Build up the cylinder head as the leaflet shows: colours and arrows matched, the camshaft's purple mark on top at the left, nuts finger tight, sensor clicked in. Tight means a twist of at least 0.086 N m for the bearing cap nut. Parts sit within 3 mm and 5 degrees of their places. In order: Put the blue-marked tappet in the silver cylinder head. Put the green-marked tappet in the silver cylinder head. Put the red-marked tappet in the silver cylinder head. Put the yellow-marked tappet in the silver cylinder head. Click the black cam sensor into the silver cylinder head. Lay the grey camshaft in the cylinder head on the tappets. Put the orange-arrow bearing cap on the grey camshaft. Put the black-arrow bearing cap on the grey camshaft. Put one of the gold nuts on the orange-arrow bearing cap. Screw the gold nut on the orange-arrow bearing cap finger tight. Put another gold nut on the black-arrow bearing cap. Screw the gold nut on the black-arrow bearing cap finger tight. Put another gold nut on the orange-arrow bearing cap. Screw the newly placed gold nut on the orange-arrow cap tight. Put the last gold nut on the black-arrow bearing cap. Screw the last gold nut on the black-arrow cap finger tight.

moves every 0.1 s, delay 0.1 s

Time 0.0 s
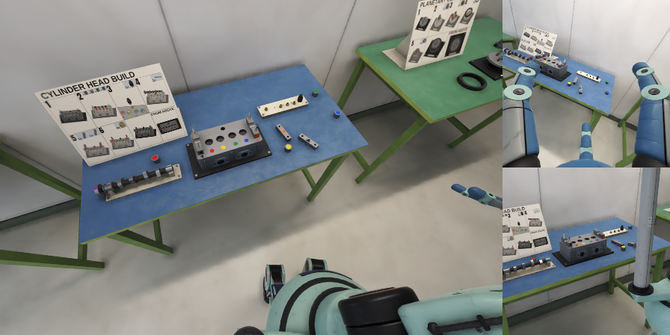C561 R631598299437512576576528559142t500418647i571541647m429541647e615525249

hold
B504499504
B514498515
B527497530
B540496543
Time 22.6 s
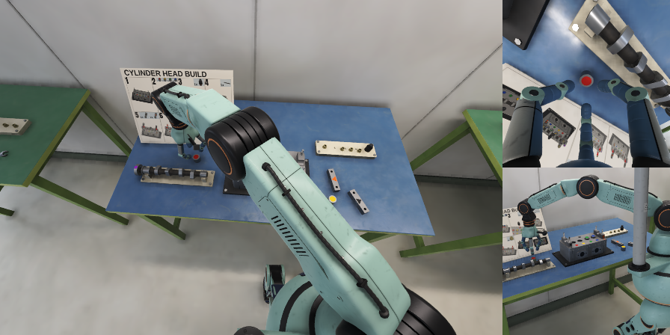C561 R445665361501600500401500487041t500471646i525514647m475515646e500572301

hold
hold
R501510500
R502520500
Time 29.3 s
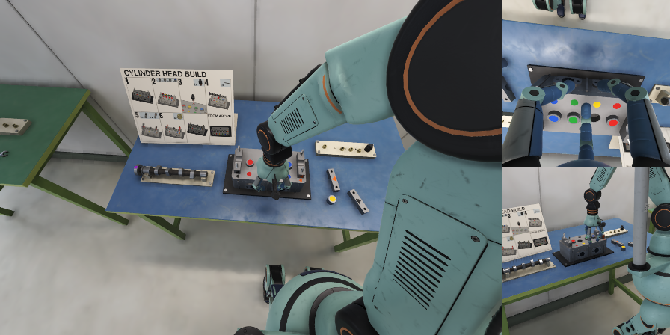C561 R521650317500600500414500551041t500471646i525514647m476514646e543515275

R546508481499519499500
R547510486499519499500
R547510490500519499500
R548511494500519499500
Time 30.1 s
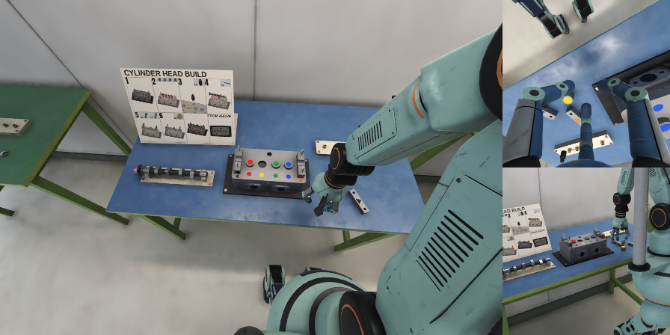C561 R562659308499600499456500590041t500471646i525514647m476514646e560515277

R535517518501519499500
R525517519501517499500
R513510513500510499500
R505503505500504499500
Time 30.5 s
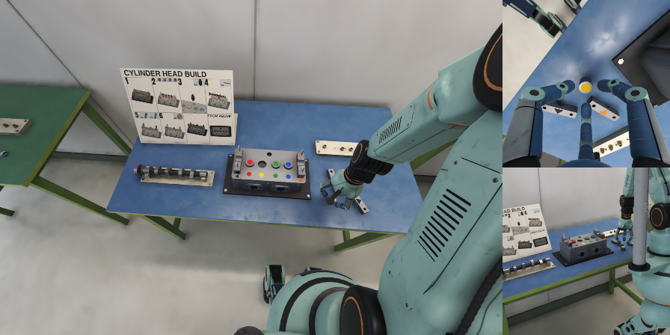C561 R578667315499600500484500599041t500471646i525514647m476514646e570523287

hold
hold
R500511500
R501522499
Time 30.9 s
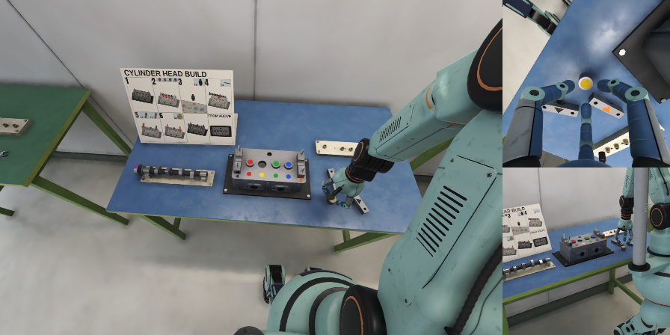C560 R579667316500600500486500599041t500471646i525514647m476514646e570524289

R501524499
R501518500
R500510500
hold
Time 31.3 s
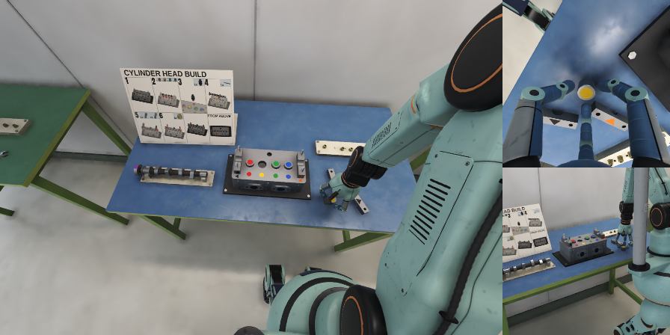C561 R579676316500600500486500599041t500471646i525514647m476514646e572530295

hold
hold
Rt500505500i495498500m504498500
hold
Rt500505500i495498500
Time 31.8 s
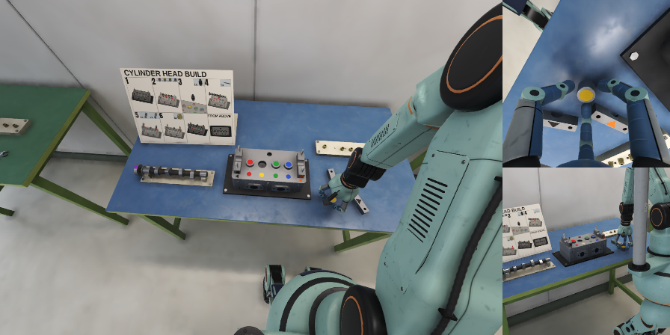C561 R579676316500600500486500599036t500474646i523513647m477513646e572530295

Rt500505500i495497500m504498500
Rt500505500i496497500m504498500
Rt500502500i495497500m504498500
Ri498498499m501499500
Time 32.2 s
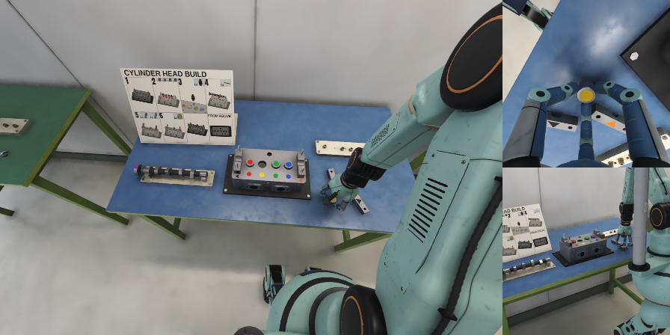C561 R579676316500600500486500599027t500479647i519511647m481511647e572530295

Rt500505498i494496497m505497498
Rt500508496i490494494m509495495
Rt500510496i488493494m511494495
R498494497500498500500
R494481493500495500500
R485472488500491500500
R472470483500488500500t500508497m510494495
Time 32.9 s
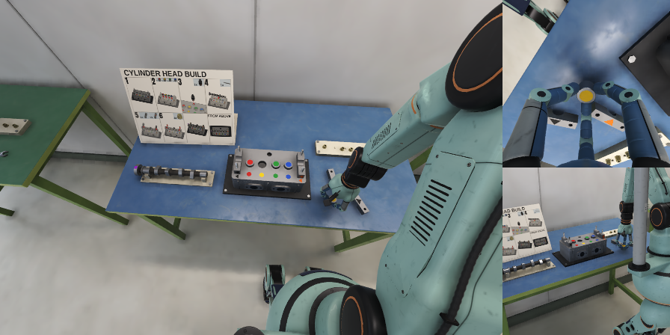C561 R577671314500600500481500598025t500480646i517510647m482511646e569524288

R461471483500486500500
R455473488500486500500
R452475494499485501500
R451478500499485501500
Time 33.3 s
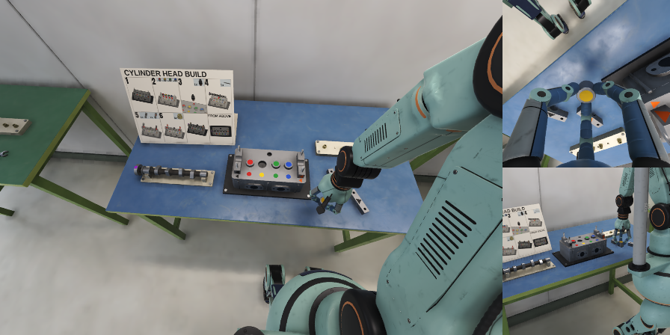C561 R560659308501600501461500592025t500480646i517510647m482510646e558514276

R450480507499485501500
R450482513500485501500
R451484519500485501500
R454486525499486501500
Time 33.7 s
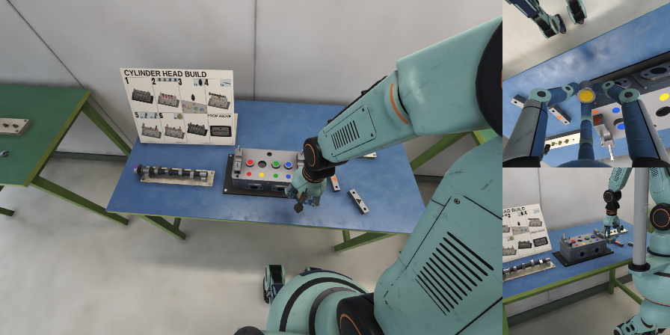C561 R539650311501600501441500581025t500480646i517510647m482510646e550512271

R456489531499486501500
R459492536500485501500
R466495541500485501500
R472498546500486501500
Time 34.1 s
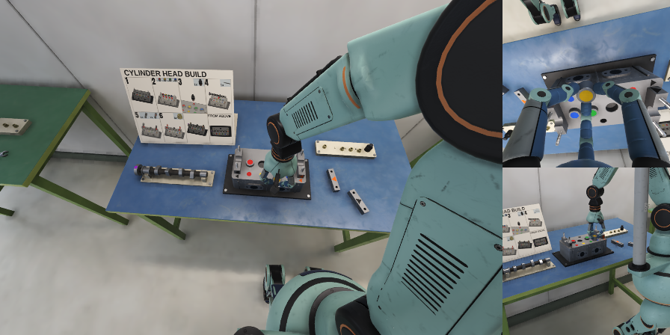C561 R520645325501600500425501566025t500480646i517510647m482510646e543516277

R481505543500487501500
R492512533501488501500
R499511521501492501500
R501506509501496500500
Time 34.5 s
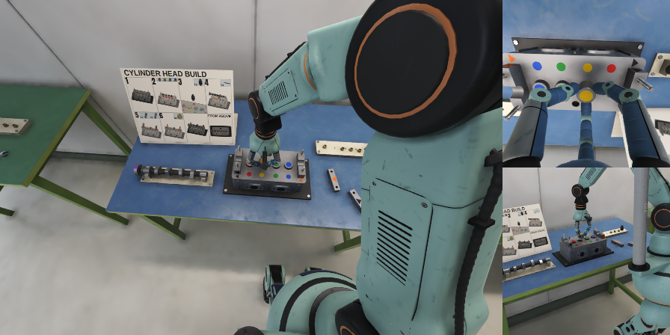C561 R513648341500600499414500550025t500480646i517510647m482510646e539524287

R500501502
hold
hold
R499504499499500499500
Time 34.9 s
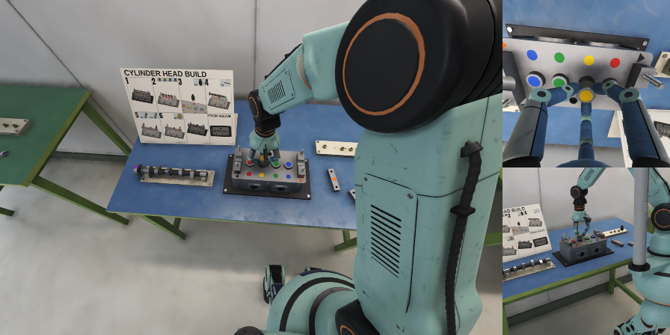C560 R513649343500600500413500548025t500480646i517510647m482510646e539524288

R499508499
R499509500499500499500
R500508500
R500510500
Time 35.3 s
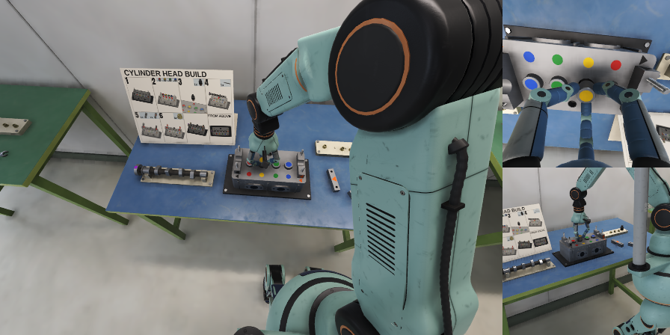C561 R513652342501600499412502548025t500480646i517510647m482510646e538526290

R500512500
R500509500t500509496i491494496
hold
hold
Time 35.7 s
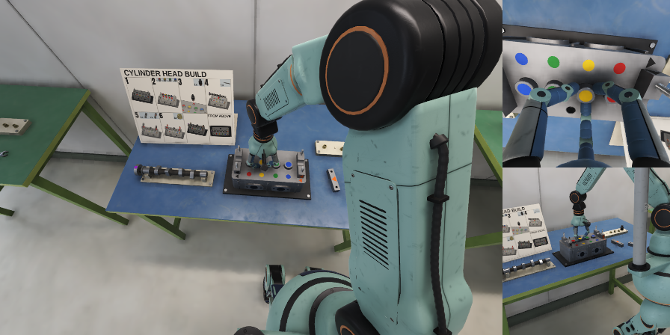C561 R513656342502600499413502548025t500479647i517510646m482510646e537528292

Rt500505498i495497498m505497498
R500502500t500500501i500499500m500499500
Rt500498500i502501500m498501500
R500499500t500496500i504502500m496502500
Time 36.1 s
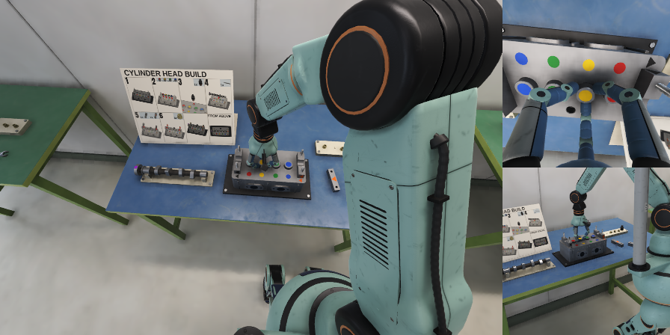C560 R513656343501600499413502548027t500478647i518510646m481510646e537528292

R501488504
R505476511i503502500
R518474521m500501500
R531480529500499500500
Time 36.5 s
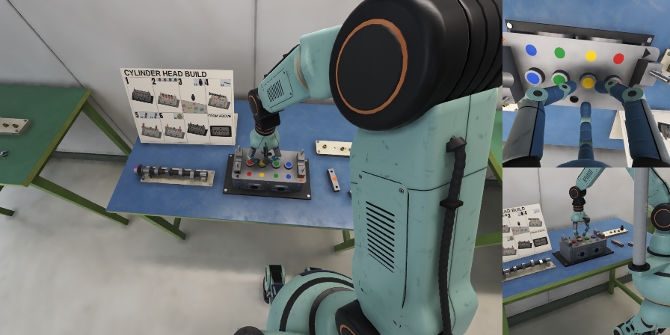C560 R515649346502600499412502548034t500474647i521512646m478512646e538526290

R540487531
R545492529500499500500m500500501
R547495526500499500500
R547498524500499500500
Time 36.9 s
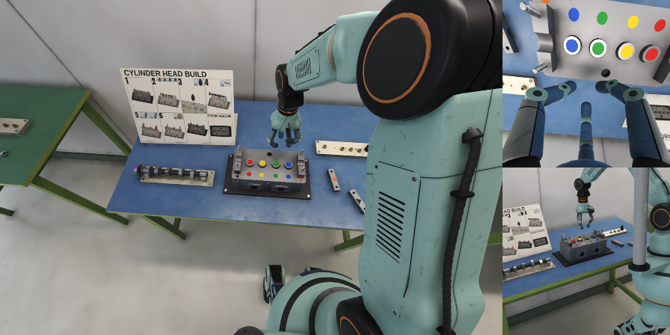C561 R533644359501600499412502547035t500474647i522512646m478513646e546527293

R549500522500499500500
R551501520501499500500
R551502517501499500500
R551503516
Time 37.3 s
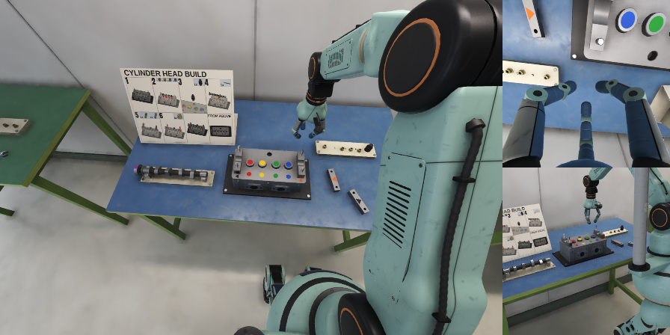C561 R555644368500600499411501546035t500474647i522512646m478513647e555531297

R551505514500499499500
R551506513501498500500
R552507510
R553508508
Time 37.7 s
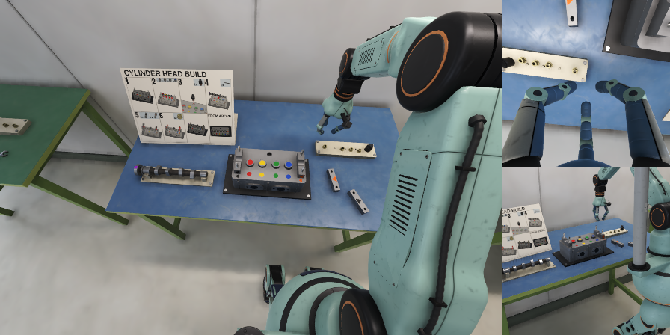C561 R577646374500600499410500544035t500474647i522512646m478513647e565536302

R553509507500499499500
R552510505
R552512502501499500500
R552514499501499500500
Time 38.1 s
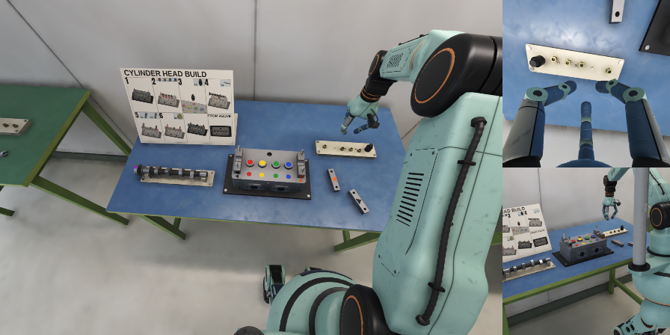C561 R603650377500600499409500542035t500474647i522512646m478513647e580546306

R551517496501499500500
R547520494
R539523490500499499500
R526523488500499499500
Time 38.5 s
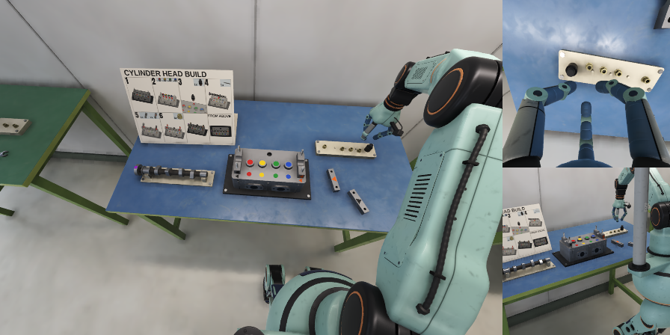C561 R622658375500600500409500541035t500474647i522512646m478513647e588552307

R513514492
R504505497
hold
hold
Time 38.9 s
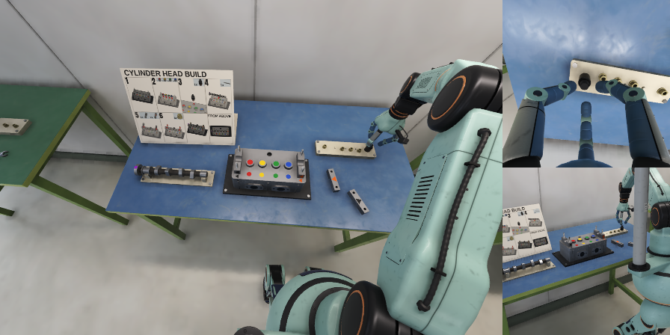C561 R627663372500600500409500541035t500474647i522512646m478513647e593556307

R501512500500492500500
R503524500500485500500
R502526500500487500500
R501521500501493500500
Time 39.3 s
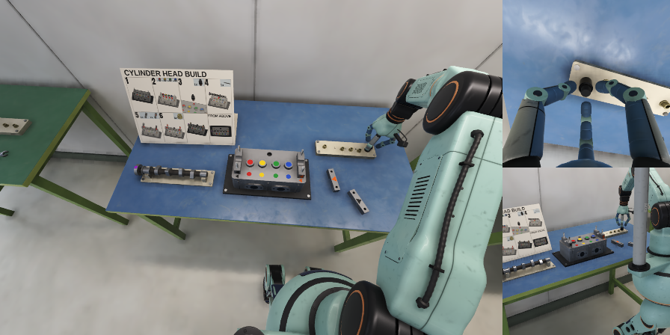C561 R628669372500600499404500528035t500474647i522512646m478513647e594559308

R500512500501497500500
hold
hold
Rt500506500i496498501m505497500
hold
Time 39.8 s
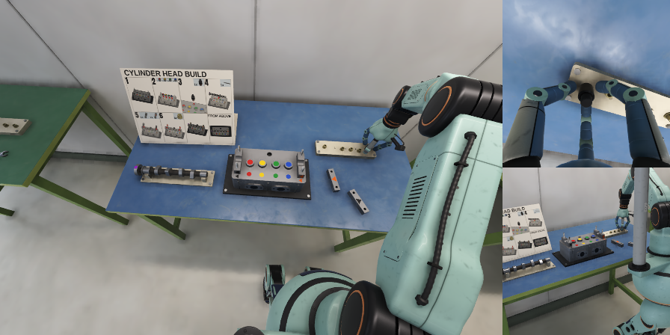C561 R628674372500600500403500524033t500476647i521512647m479512647e594562309

Rt500506500i496498500m505497500
Rt500506500i494497500m505497500
Rt500506500m505497500
Rt500502499i498499499m502499499
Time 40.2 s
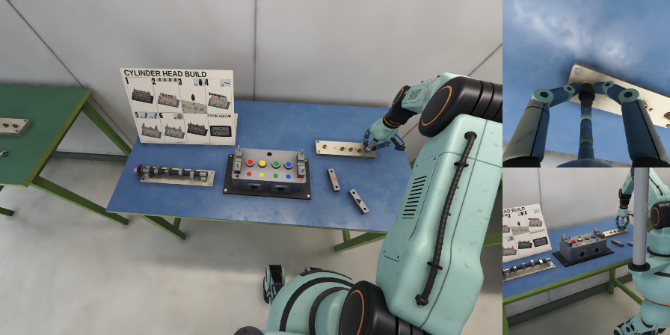C561 R628674372500600500403500524022t500482648i517510648m484509648e594562309

Rt500508496i491495495m509495495
Rt500514493i483490490m517490490
R500498500t500517491i479488487m521488487
R498488503
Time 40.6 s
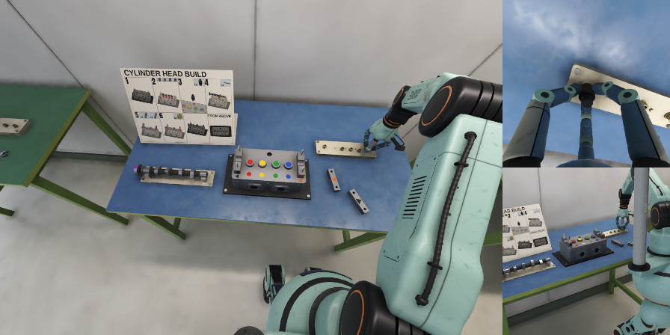C561 R628673372500600500403500524019t500483647i516509647m485509647e594562309

R494478506
R478477512500499500500
R462481516500498500500
R454484514499498500500
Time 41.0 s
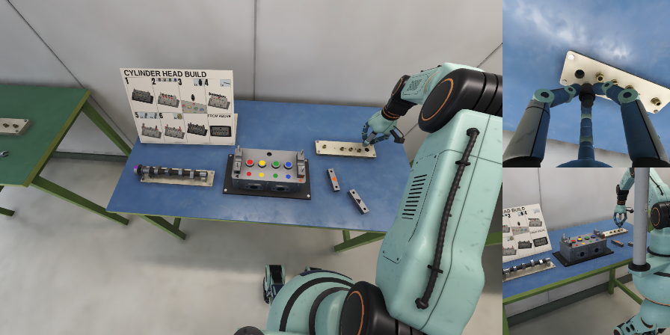C561 R619665377500600500403500522019t500484646i516509646m485509646e589557309

R452485510499498500500
R451485506500497501500
R450486503
R450487500500498500500
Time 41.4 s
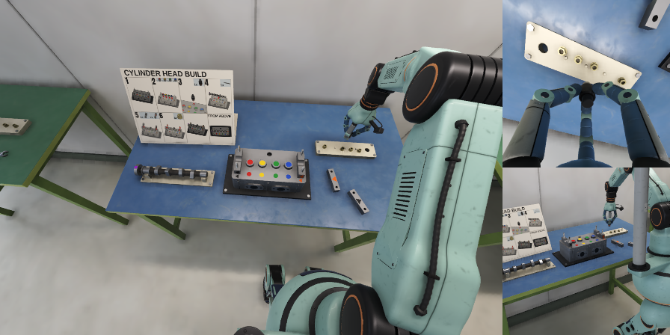C561 R597658380500600500402500519019t500484646i516509646m485509646e577550309

R450487498500498500500
R450487497500498500500
R451487495500498501500
R451487493499497501500
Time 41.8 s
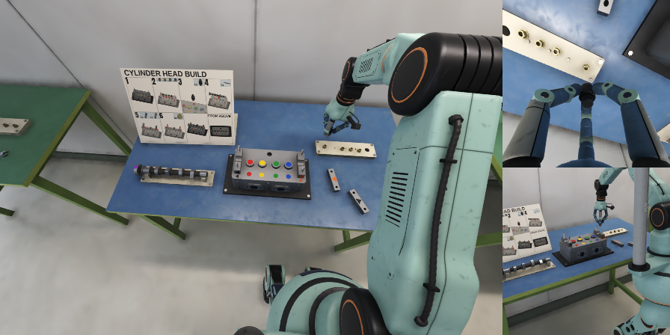C561 R575653378500600501401500516019t500484646i516509646m485509646e566542306

R451488491
R450489489500498500500
R452489487500498500500
R452490485500498500500
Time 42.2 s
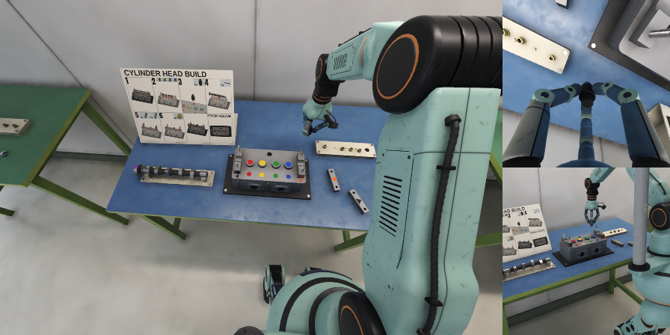C561 R554647373501600500401501513019t500484646i516509646m485509646e556536302

R453491483500498501500
R453492480499497501500
R454493478
R456496475500498500500
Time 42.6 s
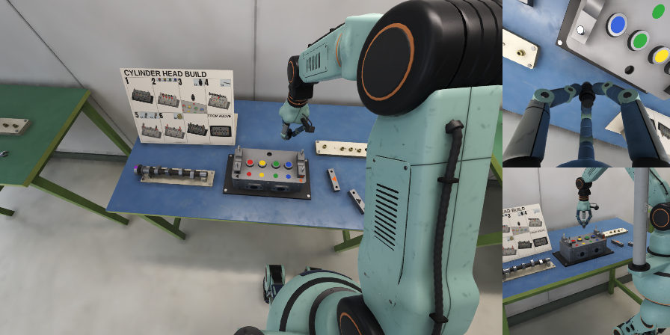C561 R535644366500600500400500510019t500484646i516509646m485509646e549532298

R461499473500498500500
R473507475499498501500
R486512482
R495509491
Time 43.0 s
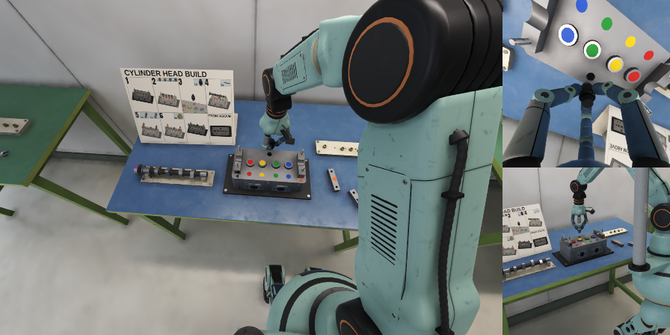C560 R521646355500600500400500507019t500484646i516509646m485509646e542528293

R499503497500499500500
hold
R500500500
R500501500
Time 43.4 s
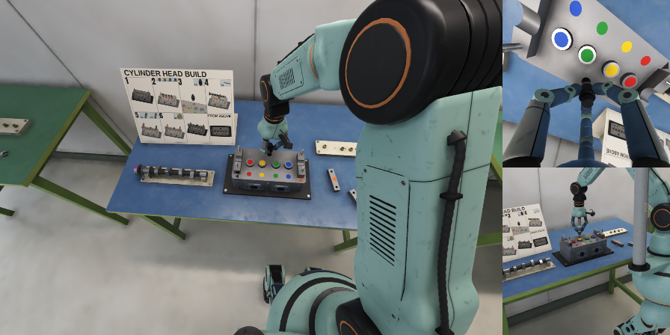C561 R520647354500600500400500506019t500484646i516509646m485509646e542528292

R501506500499500501500
R502510501499501502500
R502510501
R501508500
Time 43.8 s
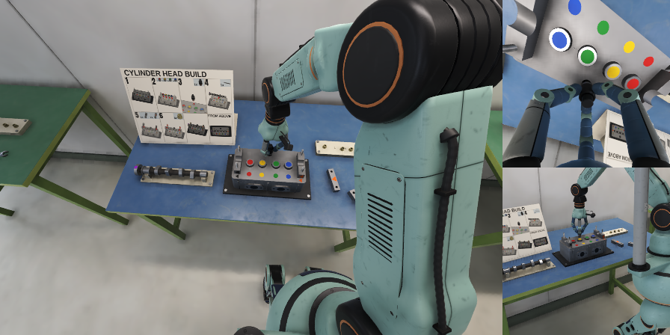C561 R521651354498600499400498507019t500484646i516509646m485509646e542529294

R500509499
R500511500
R500511500
R500509500
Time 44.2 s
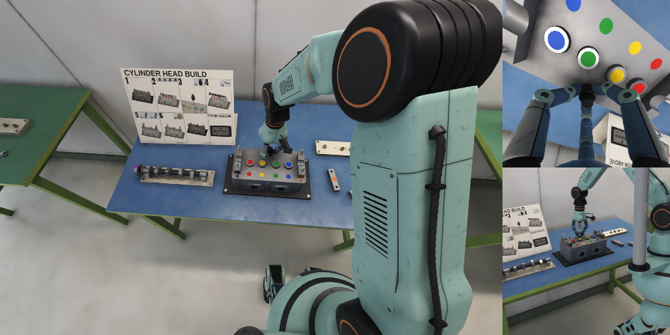C561 R521655354498600499400498507019t500484646i516509646m486509646e541531296

R500509500
R500511500
R500511500
hold
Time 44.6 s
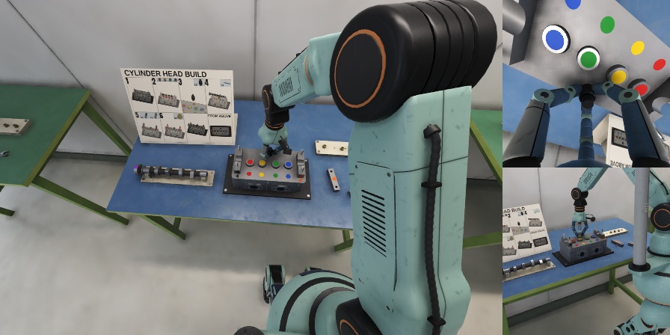C560 R521655354498600500400498507018t500484646i516510646m486509645e541532297

R500506500
R500503500
R500501500
R500499500
R500499500
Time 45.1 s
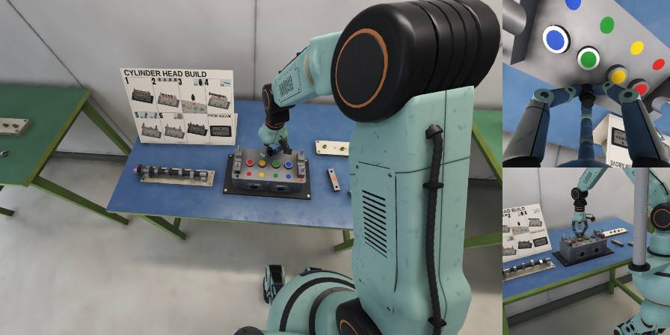C561 R521655354498600499400498507019t500484646i516510646m486509646e541531296

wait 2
R500496500
R500493500
R500496500
R500499500
R500503500
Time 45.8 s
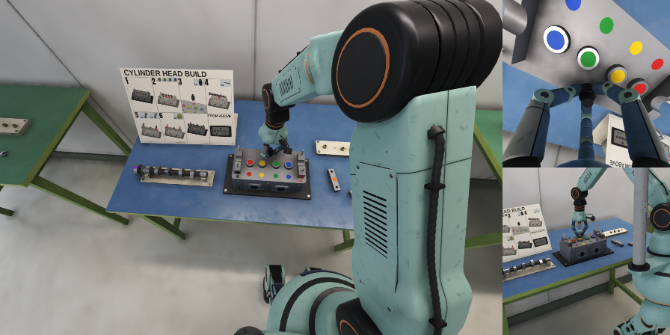C561 R521655354499600499400499507019t500483646i517509646m486509646e541531296

R500506500
R500510500
R500513500
R500513499
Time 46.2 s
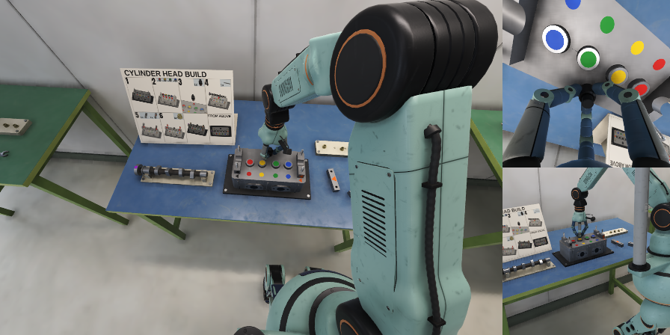C560 R521655354498600500400498507018t500484646i516509646m486509646e541532297

R500512499
R500507500
R500503500
R500500500
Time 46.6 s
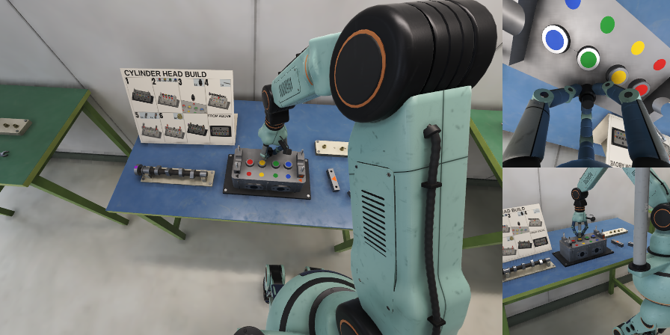C560 R521655354498600499400498507019t500484646i516509646m486509645e541532297

R500499500
R500499500
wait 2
R500496500
R500493500
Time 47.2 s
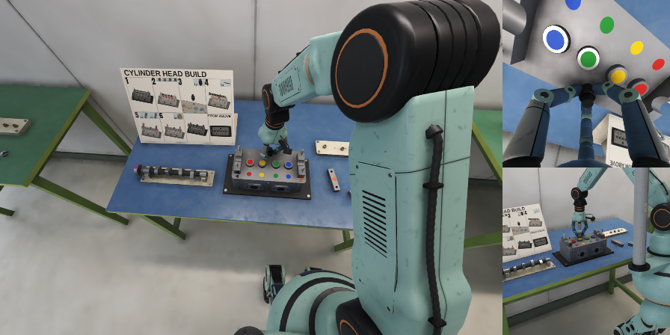C561 R521655354498600499400499507019t500483646i517510646m486509646e541531296

R500496500
R500499500
R500502500
R500506500
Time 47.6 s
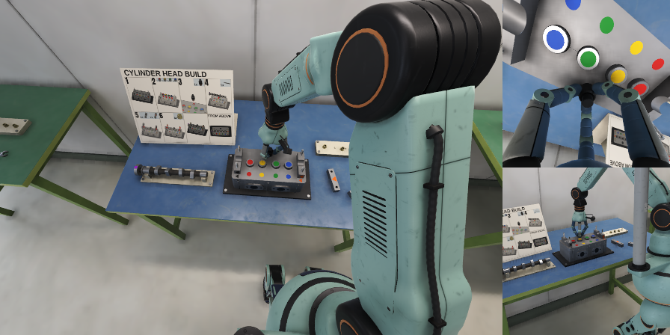C560 R521655354498600499400498507019t500483646i517509646m486508646e541531296

R500511499
R500515499
R500516499
R500514500
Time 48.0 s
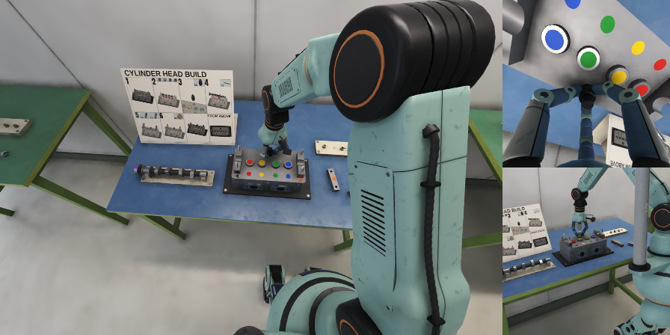C560 R520656355498600500400498507018t500484646i516509645m486508645e541532298

R500508500
R500502499
R500500499
R500499500
